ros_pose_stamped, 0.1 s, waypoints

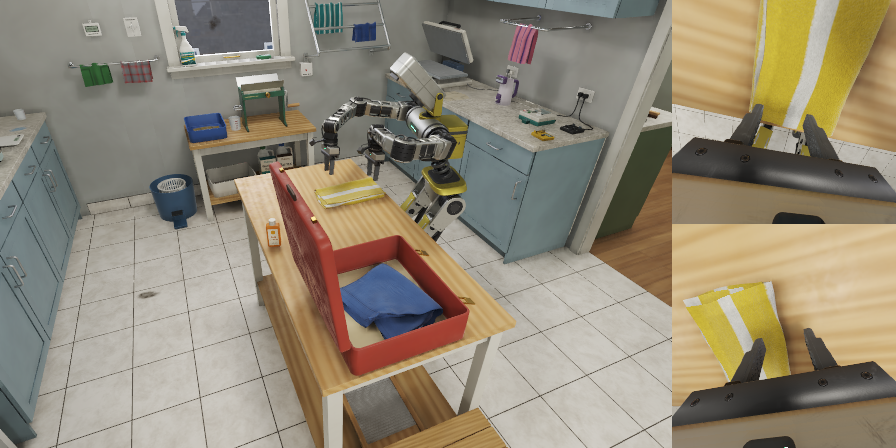R 528 39 944, 8 14 -99, 23 -96 -12, 54. L 335 123 942, 8 9 -99, 22 -97 -7, 57. Base. Camera 750 1787 1818, -12 -82 -56, -99 15 -1
right_pose: {position: {x: 0.5275, y: 0.0385, z: 0.9438}, orientation: {x: -0.990, y: -0.115, z: -0.049, w: 0.067}}
right_gripper: {position: 0.0544}
left_pose: {position: {x: 0.3346, y: 0.1228, z: 0.9420}, orientation: {x: -0.992, y: -0.110, z: -0.045, w: 0.040}}
left_gripper: {position: 0.0567}
base: {forward: 0.0000, left: 0.0000, turn_left: 0.000}

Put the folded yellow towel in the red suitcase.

right_pose: {position: {x: 0.5434, y: 0.0548, z: 0.9334}, orientation: {x: -0.990, y: -0.115, z: -0.049, w: 0.069}}
right_gripper: {position: 0.0620}
left_pose: {position: {x: 0.3397, y: 0.0926, z: 0.9326}, orientation: {x: -0.992, y: -0.111, z: -0.039, w: 0.049}}
left_gripper: {position: 0.0612}
